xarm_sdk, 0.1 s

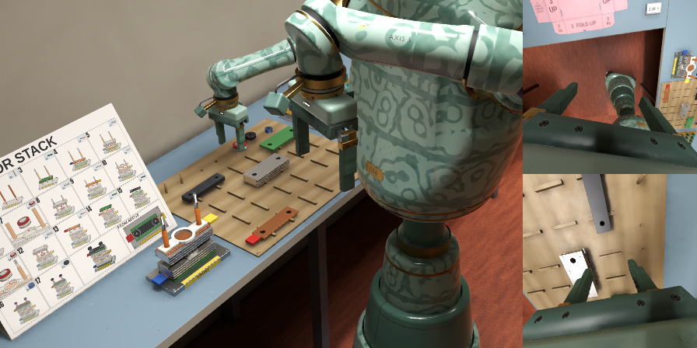R 222 -569 98, 0 0 -100, 36 -93 0, 63. L 427 254 527, 0 0 -100, 0 -100 0, 110. Base. Camera 880 987 1068, -36 -76 -54, -88 47 -8
right.set_servo_cartesian([222.1, -568.9, 98.5, -179.7, -0.1, 21.0])
right.set_gripper_position(488)
left.set_servo_cartesian([426.7, 254.5, 526.6, 179.9, 0.2, 0.1])
left.set_gripper_position(850)
base.move(0.0, 0.0, 0.0)

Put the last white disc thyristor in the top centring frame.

right.set_servo_cartesian([184.5, -624.1, 74.5, -180.1, 0.3, 21.0])
right.set_gripper_position(457)
left.set_servo_cartesian([426.6, 254.4, 526.7, 179.9, 0.2, 0.1])
